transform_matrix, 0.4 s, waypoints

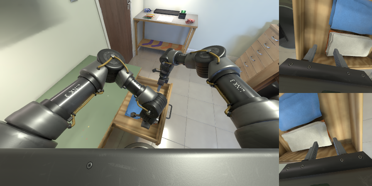R 611 -165 769, -16 12 -98, 90 -39 -19, 50. L 333 -51 770, 19 -2 -98, 91 -37 18, 55. Base. Head 0 54. Camera 124 1 1383, 58 0 -81, 0 -100 0
right matrix: 0.405 0.901 -0.158 0.611 0.913 -0.391 0.115 -0.165 0.042 -0.191 -0.981 0.769; gripper: 0.050
left matrix: 0.370 0.910 0.188 0.333 0.928 -0.372 -0.025 -0.051 0.047 0.184 -0.982 0.770; gripper: 0.055
base: 0.000 0.000 0.000
head: 0.001 0.951

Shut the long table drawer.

right matrix: 0.559 0.825 -0.084 0.591 0.824 -0.542 0.169 -0.181 0.094 -0.163 -0.982 0.806; gripper: 0.046
left matrix: 0.448 0.882 0.145 0.337 0.890 -0.456 0.028 -0.031 0.091 0.116 -0.989 0.809; gripper: 0.058
base: 0.000 0.000 -0.001
head: 0.019 0.940
